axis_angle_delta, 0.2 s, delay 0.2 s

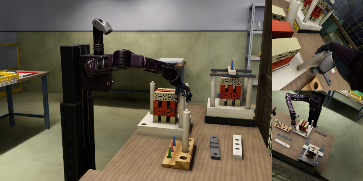R 585 -103 212, 0 0 -100, 87 50 -1, 46, tips 13 9 105, 20 69 106, 6 68 105, -8 34 50, -18 34 45. Base. Camera 750 -1594 586, -27 94 -21, 96 28 0

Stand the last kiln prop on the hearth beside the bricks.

position: 0.0 0.0 0.7; gripper: 4.7; thumb: 0.0 0.0 0.0; index: 0.0 0.0 0.0; middle: 0.0 0.1 0.0; ring: 0.0 -0.1 0.5; little: 0.0 -0.1 0.4
base: 0.0 0.0 0.0
